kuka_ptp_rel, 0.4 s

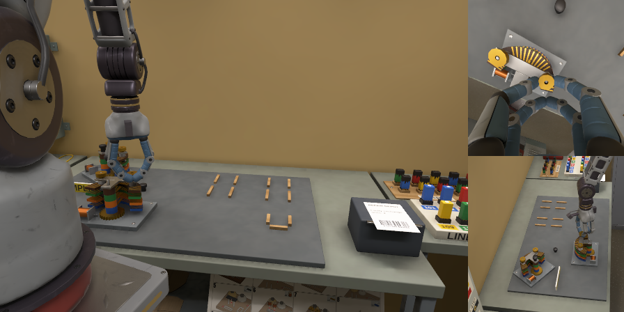R joints -24 31 127 0 23 70, 625 176 118, -1 0 -100, 70 -72 0, 19, tips 18 -17 146, 18 18 147, -18 6 142, -18 -6 142. Torso joints 498. Base. Camera 84 -312 388, 87 38 -31, 40 -92 1

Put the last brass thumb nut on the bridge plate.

PTP_REL {A1 -1.76, A2 0.40, A3 -0.61, A4 0.68, A5 -0.06, A6 52.51}
GRIP(4.3)
